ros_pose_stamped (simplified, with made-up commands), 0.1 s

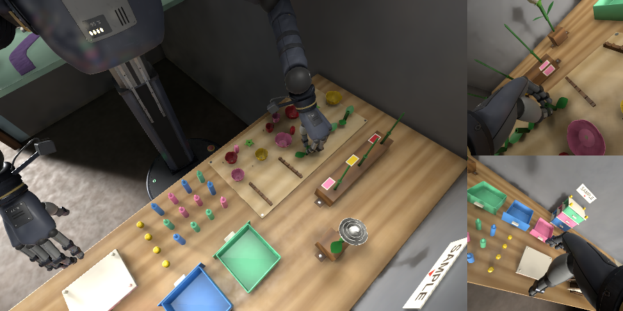R 430 -310 214, 0 0 -100, 100 0 0, 96, tips 15 -12 123, 21 106 124, 4 106 125, -13 107 122, -28 104 102. L 494 353 45, 0 0 -100, -100 -1 0, 6, tips 15 -35 125, 24 -57 126, 6 -55 126, -10 -40 66, -21 -39 60. Base. Camera 772 -32 742, -48 21 -85, 54 84 -10
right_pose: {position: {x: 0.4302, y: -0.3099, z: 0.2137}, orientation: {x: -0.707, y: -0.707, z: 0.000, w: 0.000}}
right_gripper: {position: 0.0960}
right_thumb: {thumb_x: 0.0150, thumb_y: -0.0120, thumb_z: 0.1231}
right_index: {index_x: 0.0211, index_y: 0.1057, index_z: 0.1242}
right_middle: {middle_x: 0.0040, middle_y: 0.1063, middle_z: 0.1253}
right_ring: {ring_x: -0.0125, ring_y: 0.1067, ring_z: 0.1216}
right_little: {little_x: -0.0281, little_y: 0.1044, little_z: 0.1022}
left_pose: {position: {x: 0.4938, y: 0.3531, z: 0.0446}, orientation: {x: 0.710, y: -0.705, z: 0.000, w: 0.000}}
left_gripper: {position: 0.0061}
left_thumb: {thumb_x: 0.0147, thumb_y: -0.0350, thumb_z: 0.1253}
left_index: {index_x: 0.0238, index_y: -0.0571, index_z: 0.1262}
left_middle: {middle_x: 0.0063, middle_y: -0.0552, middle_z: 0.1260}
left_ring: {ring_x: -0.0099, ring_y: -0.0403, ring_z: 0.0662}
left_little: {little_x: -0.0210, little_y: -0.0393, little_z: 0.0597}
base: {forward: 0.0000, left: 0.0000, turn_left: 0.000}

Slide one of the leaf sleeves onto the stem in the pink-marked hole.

right_pose: {position: {x: 0.4303, y: -0.3099, z: 0.2137}, orientation: {x: -0.707, y: -0.707, z: 0.000, w: 0.000}}
left_pose: {position: {x: 0.4939, y: 0.3532, z: 0.0448}, orientation: {x: 0.709, y: -0.705, z: 0.001, w: 0.001}}
left_gripper: {position: 0.0006}
left_thumb: {thumb_x: 0.0157, thumb_y: -0.0447, thumb_z: 0.1223}
left_index: {index_x: 0.0229, index_y: -0.0513, index_z: 0.1248}
left_middle: {middle_x: 0.0063, middle_y: -0.0542, middle_z: 0.1245}
left_ring: {ring_x: -0.0099, ring_y: -0.0403, ring_z: 0.0633}
left_little: {little_x: -0.0210, little_y: -0.0393, little_z: 0.0567}
